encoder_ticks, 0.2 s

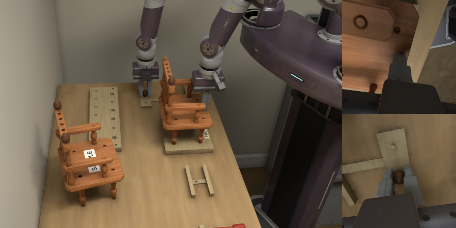R joints 46 60 40 71 1 10 -113, 318 -456 24, 0 0 -100, 91 -41 0, 20. L joints -60 46 31 83 0 20 -54, 264 -164 134, 0 0 -100, -91 41 0, 0. Torso joints 865. Base. Camera 970 667 925, -45 -65 -61, -84 53 6
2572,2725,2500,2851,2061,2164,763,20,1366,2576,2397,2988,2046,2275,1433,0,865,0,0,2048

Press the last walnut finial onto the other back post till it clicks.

2571,2727,2497,2849,2052,2170,772,1,1366,2581,2398,2986,2047,2271,1432,0,865,0,0,2048
